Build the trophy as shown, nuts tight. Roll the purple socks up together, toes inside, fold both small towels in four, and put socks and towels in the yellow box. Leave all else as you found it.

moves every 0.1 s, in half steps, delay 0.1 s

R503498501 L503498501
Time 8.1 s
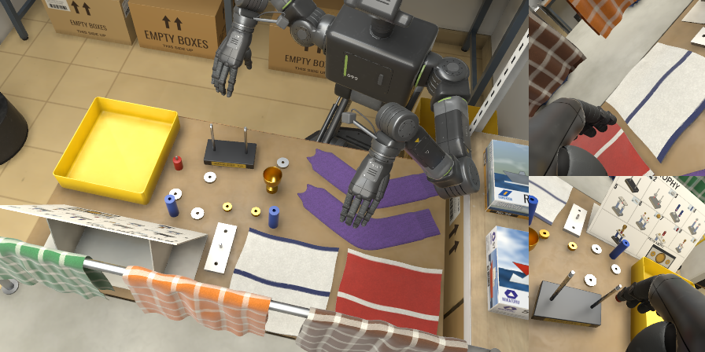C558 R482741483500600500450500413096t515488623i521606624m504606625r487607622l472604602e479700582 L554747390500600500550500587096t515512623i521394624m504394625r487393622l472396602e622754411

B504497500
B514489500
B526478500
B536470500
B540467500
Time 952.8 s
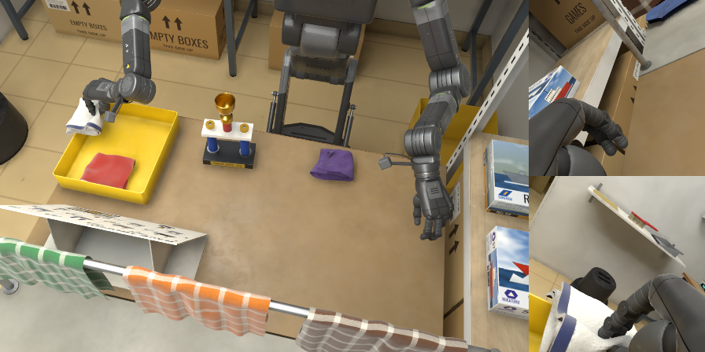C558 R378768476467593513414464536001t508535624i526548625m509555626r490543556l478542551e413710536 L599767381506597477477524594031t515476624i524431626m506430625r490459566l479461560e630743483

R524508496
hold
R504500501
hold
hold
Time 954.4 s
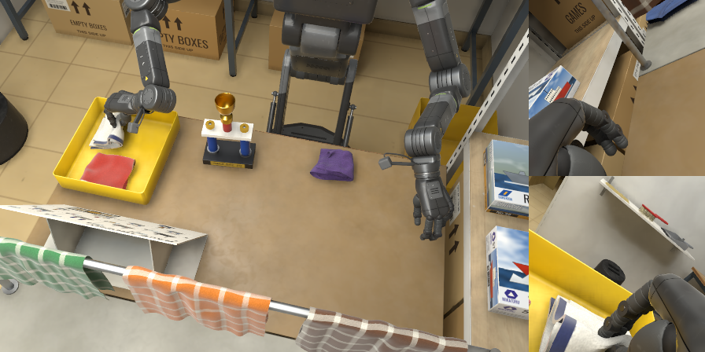C558 R391778473471595510411469534001t509535624i526548625m509555626r490543556l478542551e416716534 L599767381506597477477524594031t515476624i524431626m506430625r490459566l479461560e630743483

R520526497496498493500
R518526498496498491500t510536484
R518528500497498488500
R514524499496500491500
R510520500496500493500
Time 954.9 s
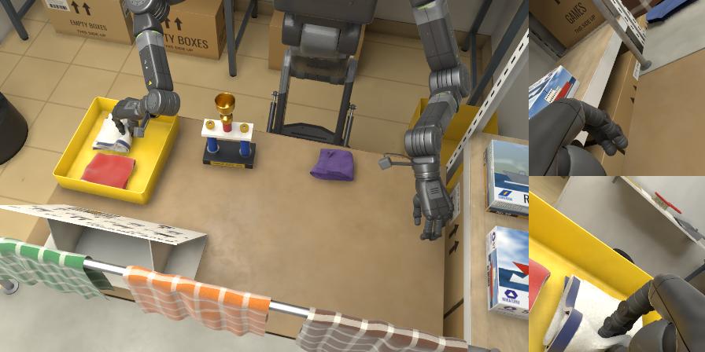C558 R396785472478597508409477533001t509535624i526548625m509555626r490543556l478542551e417718533 L599767381506597477477524594031t515476624i524431626m506430625r490459566l479461560e630743483

R506512501
R504506501
R502504501500500498500
hold
hold
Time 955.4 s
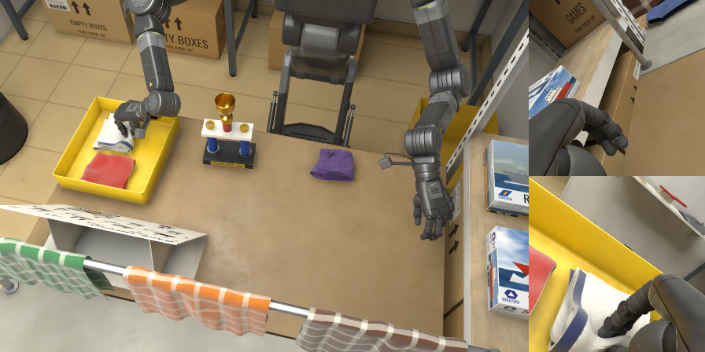C558 R396787471480598506408479534001t509535625i526548625m509555626r490543556l478542551e418719533 L599767381506597477477524594031t515476624i524431626m506430625r490459566l479461560e630743483

R494502501
R488502503
R479502505
R473502509
R473502509
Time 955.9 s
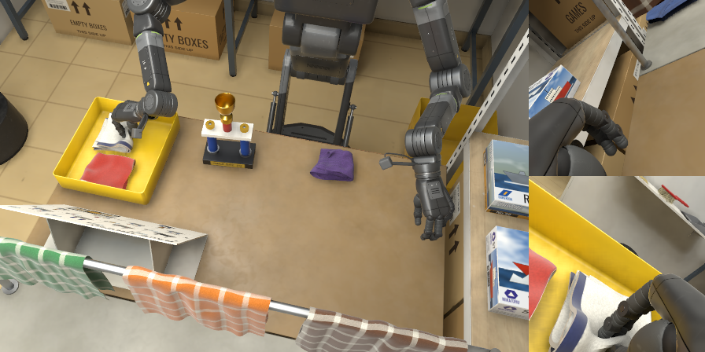C558 R394787471481598506408480533001t509535625i525548625m508555626r490543556l478542551e417718533 L600767381506597477477524594031t515476624i524431626m506430625r490459566l479461560e630743483

R475500508
hold
hold
R497502505
hold
hold
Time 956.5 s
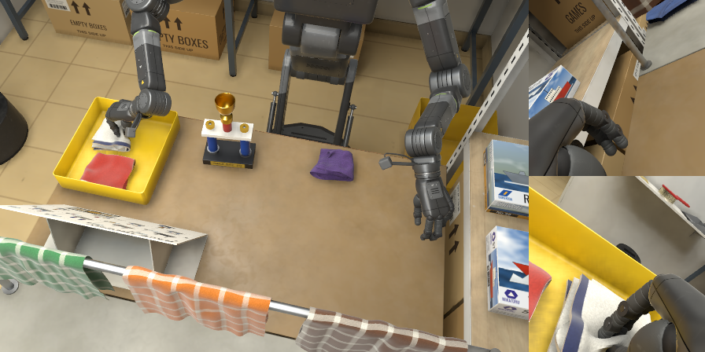C558 R391787472481598506408480534001t509535625i525548625m508555626r490543556l478542551e417718534 L599767381506597477477524594031t515476624i524431626m506430625r490459566l479461560e630743483

hold
R499502504t509532486i495489495m497485492r500500501
Rt508517494i497500499m498496496r501498503l500499501
R503502503t506498499i497515501m497507499r500499505l500499505
R507502502t506491500i498518501m498512500r500499505l501498505
R511500502t506489500i499516500m498511500r500499504
R512498499t504490500i499513499m498509500r500500502l500500502
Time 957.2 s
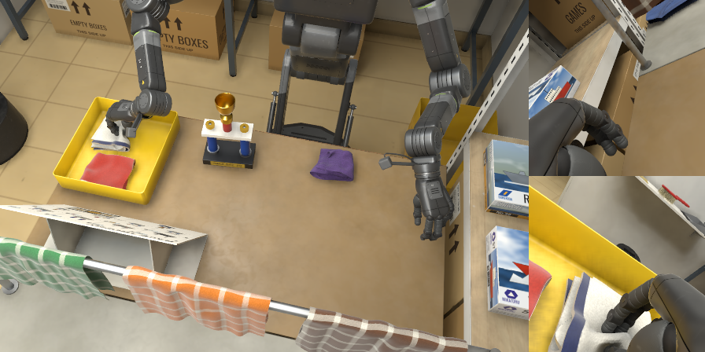C558 R391787472481598506408480534013t513533624i524559625m507562625r490542561l478540555e417718534 L599767381506597477477524594031t515476624i524431626m506430625r490459566l479461560e630743483

R514496499500500498500t502494500i498509499r500500502l500500502
R512494499t500499500m498503500r500500502
R512492499499500496500t499507500i500499501m500499500r500499503l501499502
R510490500499500494500t500517497i501492500m501493499r500499500l501500500
R508482500t502526492i500486498m501487496r500500497l500500498
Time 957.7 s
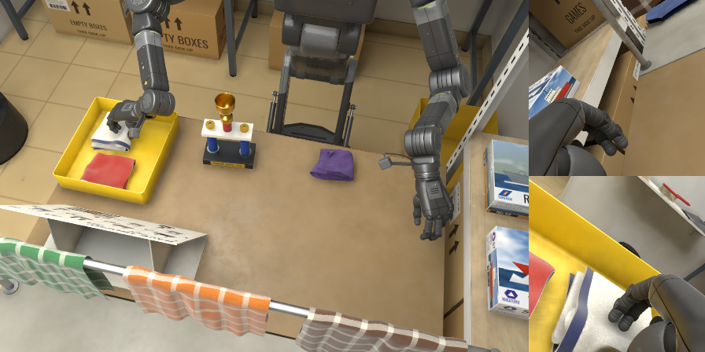C558 R394787472482598506408481534031t516525624i522572625m505571625r490541565l478539558e417718534 L599767381506597477477524594031t515476624i524431626m506430625r490459566l479461560e630743483

R506474501497500497500t502526490i499486496m500486495r500500497l501500497
R504468501t501513495i499492498m500492497r500500497l501500498
R502464501500500498500t500504499i500495499m500496499r500500497l501501498
R502454500500498500500t499501501i500497500m500497500l500500498
R505444497500496500500t499499501i500498500m500498500r500500497l500500498e487472505
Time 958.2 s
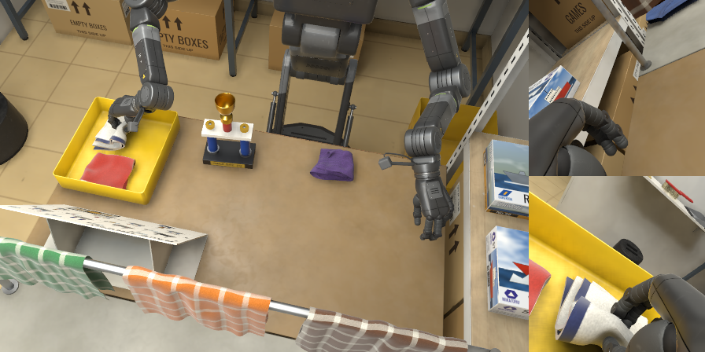C558 R395781471485599505407484534009t517540621i523565625m506564624r490540561l479540555e416716536 L599767381506597477477524594031t515476624i524431626m506430625r490459566l479461560e630743483

R508440492500488498500t499498501r500501497l500500498
R514442482501478498500m500499500r500501498l500501499
R519448475501470496500t499498501i500499500r500501500l500501500
R522452470501466496500r500500502l500500502
R524456470501466496500t499499500m499500500r500500503l500500503
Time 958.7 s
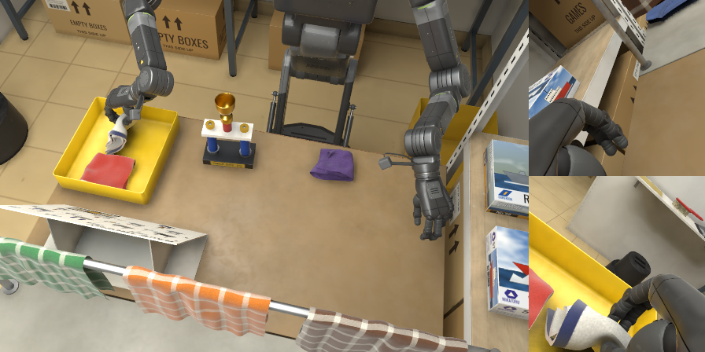C558 R398768468486599503403486521014t516535623i523564625m506564625r490541558l479540553e413709537 L599767381506597477477524594031t515476624i524431626m506430625r490459566l479461560e630744483

R523454468499464496500r500500503l500499503
R523454468499464496500t499500500r500500503
R523454470499464496500m501500500l501499502
R523456470501464494500t500499500r500499502
R523456468501464494500i500501500
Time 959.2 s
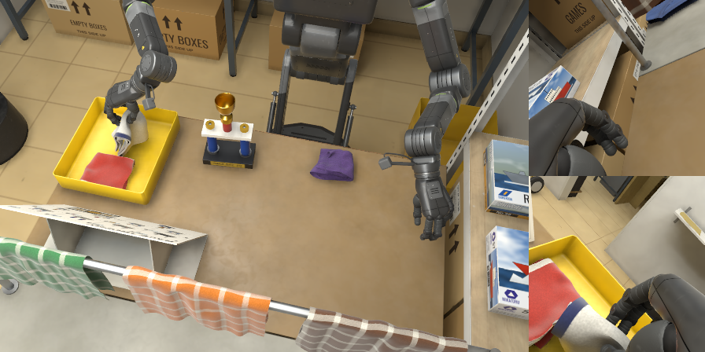C558 R403758459489599500401489490015t515533624i523564625m506564625r490541562l478539557e411705538 L599767381506597477477524594031t515476624i524431626m506430625r490459566l479461560e630744483

R523456468499466496500r500500502l500500501
R522458470499468496500t500493501i500503501m500504501r500500502l500500502
R519462475499472496500
R516468480499476496500i500502500r500500502
R511478487500482498500t500498500
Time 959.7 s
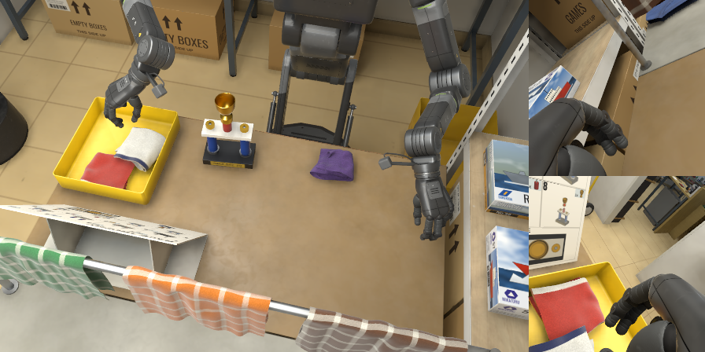C558 R408748451494600497407494463023t515528625i523567626m507567625r490540565l479539559e410702538 L599767381506597477477524594031t515476624i524431626m506430625r490459566l479461560e630744483

R506486492500488500500
R503492497
hold
hold
R503502503499504496500t500501500i500498500m500498500
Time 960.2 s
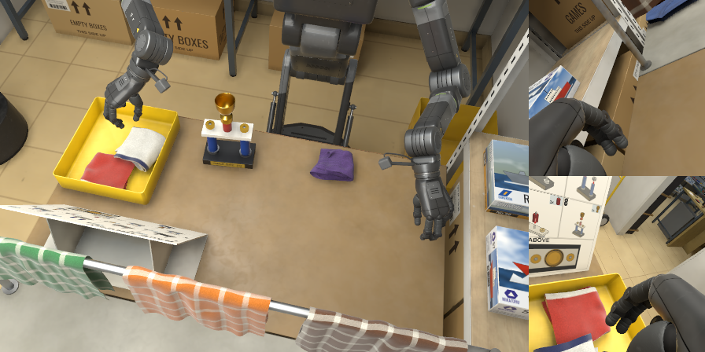C558 R410745449495600497411494454026t515526625i523567625m507567626r490540566l479539559e410701538 L599767381506597477477524594031t515476624i524431626m506430625r490459566l479461560e630744483

R503506503501510494500t500505499m500497499r500500499
R505512505502516491500t500501500m500499500
R505518505502520489500e503502487
R505524505501524485500e505506486
R506528507502530483500e506512484
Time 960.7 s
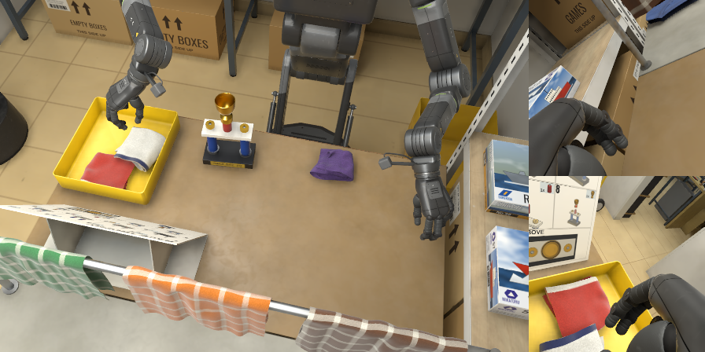C558 R410748450501600498406501465022t515528624i523565625m507566626r490540566l479539559e411702536 L599767381506597477477524594031t515476624i524431626m506430625r490459566l479461560e630744483

R506532509502532481500r500500501
R506532509502534481500
R506532509502534481500
R508532508504534481500
R508534508504534481500
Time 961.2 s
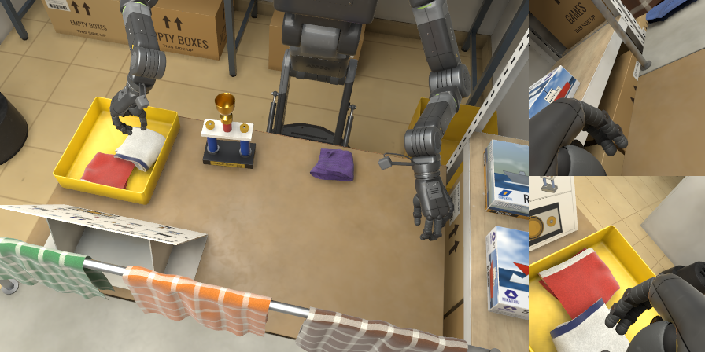C558 R412757451517598497402517492023t515528625i523565625m507566626r491540566l479539559e412705533 L599767381506597477477524594031t515476624i524431626m506430625r490459566l479461560e630744483

R506532509502534481500
R506534509502534481500
R506536509502534481500
R506548509500532484500
R506558507499528486500
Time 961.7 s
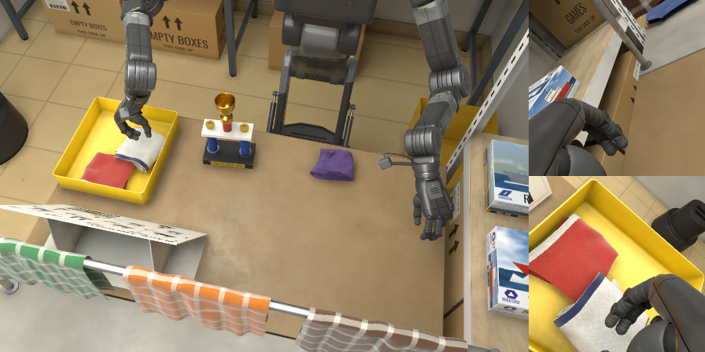C558 R414766453532594491408533521023t515528625i523565625m507566626r491540566l479539559e414710531 L599767381506597477477524594031t515476624i524431626m506430625r490459566l479461560e630743483

R504564507497524488500
R503562505498520490500
R503552505499514494500
R501540504498508499500e506510499
R500526502
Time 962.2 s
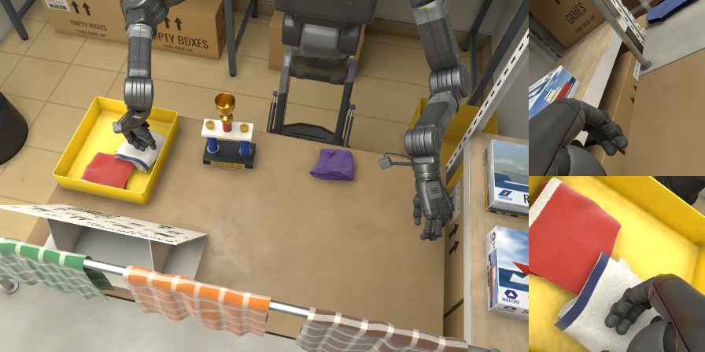C558 R415781453538591484416541536023t515528625i523565625m507566626r491540566l479539559e417716531 L599767381506597477477524594031t515476624i524431626m506430625r490459566l479461560e630743483

R500518502
R502508501
hold
R502498501500500500500
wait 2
R502500501
R501502504m499500499
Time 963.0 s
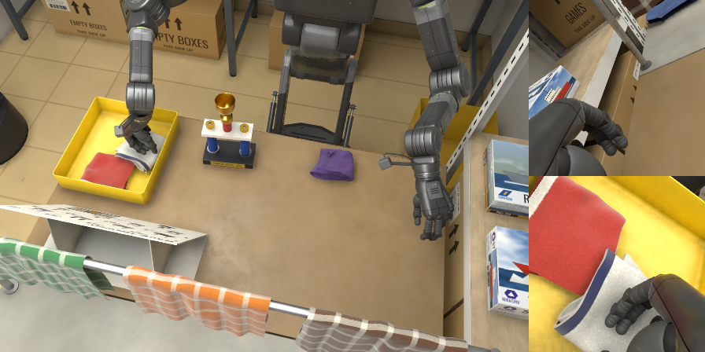C558 R415784453537591483416541537023t515528625i523565625m507566626r491540566l479539559e418717531 L599767381506597477477524594031t515476624i524431626m506430625r490459566l479461560e630743483

R500502510
R496500517500498502500
R492498525
R489498531503496503500i501501500m500501501
R484498535503496505500
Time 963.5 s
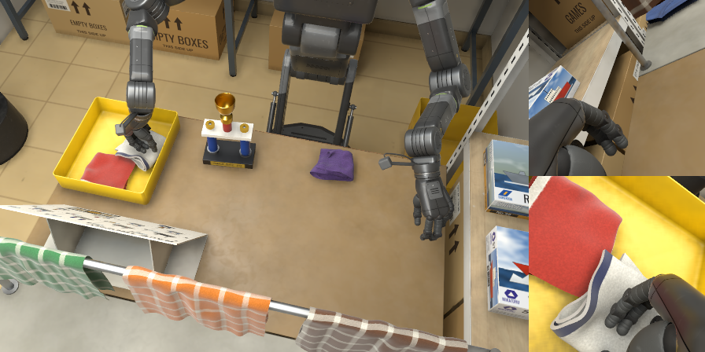C558 R414785456537592483416540536022t515528625i523565625m506565624r491540566l479539559e417717533 L599767381506597477477524594031t515476624i524431626m506430625r490459566l479461560e630743483

R481500533503496505500
R476500530501496506500i500502501
R474500527502494508500
R469498524502494510500m501502501
R466498521504496509500m501503501
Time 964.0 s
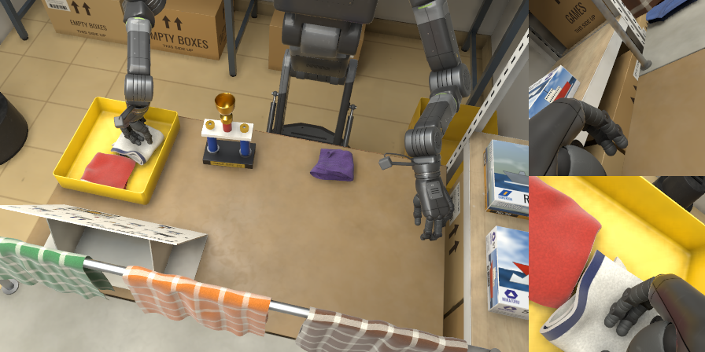C558 R409785463533594487412535533022t515528625i524565626m506564625r491540566l479539559e414714539 L599767381506597477477524594031t515476624i524431626m506430625r490459566l479461560e630743483

R466498521504496509500i500502500
R466500521502496510500
R466500521502496510500m500503501
R466500521502496510500m500504501
R469500518502496510500
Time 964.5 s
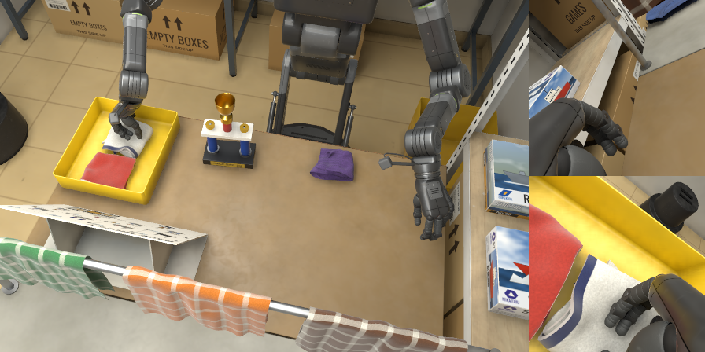C558 R400786468526596491409527531022t515528625i524566625m507565625r491540566l479539559e413712542 L599767381506597477477524594031t515476624i524431626m506430625r490459566l479461560e630743483

R475500514502496508500
R482498511501496506500
R488498509
hold
hold
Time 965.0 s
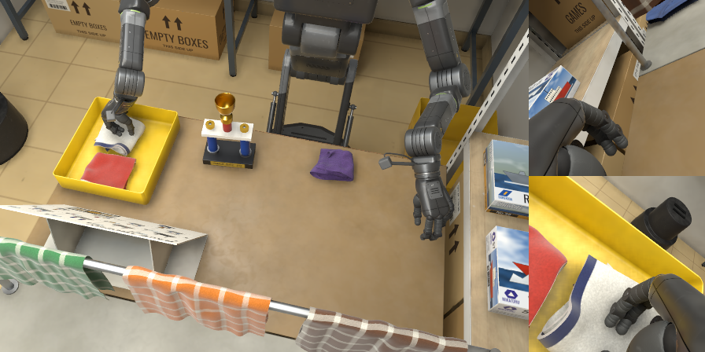C558 R394786471520598493406521528023t515528625i524566625m507566625r491540566l479539559e412710544 L599767381506597477477524594031t515476624i524431626m506430625r490459566l479461560e630743483

hold
R502498500498502490500t500495500i500508500m499509501
R501496498495504479500t500489500i500516500m499516501
R501494498495504479500t500484500i499523499m499523500
R504496499495502487500t500488500i499521499m499522499
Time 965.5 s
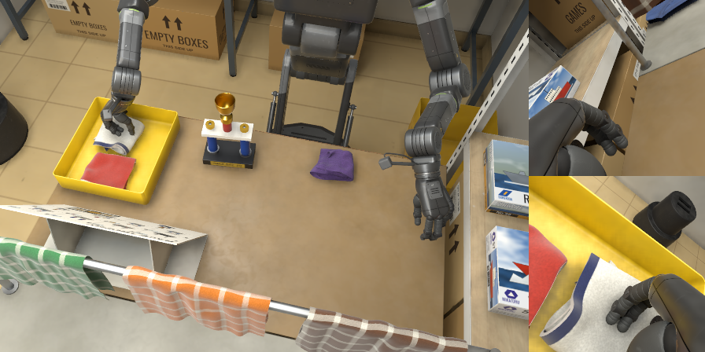C558 R395785471526596491408528529033t515523625i524571625m506571625r491540566l479539559e412710544 L599767381506597477477524594031t515476624i524431626m506430625r490459566l479461560e630743483

R506498499i500516499m500518499
R504500501500500502500
R504500501504500507500
R508502500505500511500i501505500m501507501
R510504498506500515500i501502500m501504501
